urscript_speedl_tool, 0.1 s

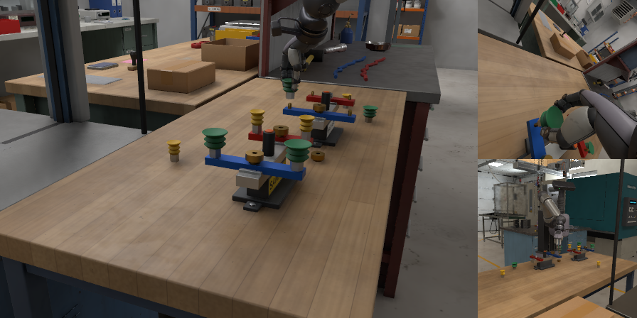R 117 192 933, 0 100 0, -22 0 98, 28, tips 13 18 104, 20 59 105, 6 58 105, -8 36 47. Base. Camera 1204, 1 37 93, 100 -2 0

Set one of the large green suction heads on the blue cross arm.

speedl(in_tool([0.000, -0.001, 0.027, 0.06, 0.03, -0.04]), a=5)
rq_move(214)
set_thumb([0.000, 0.000, 0.000])
set_index([0.000, 0.000, 0.000])
set_middle([0.000, 0.000, 0.000])
set_ring([0.000, 0.000, 0.000])
set_base([0.000, 0.000, 0.00])
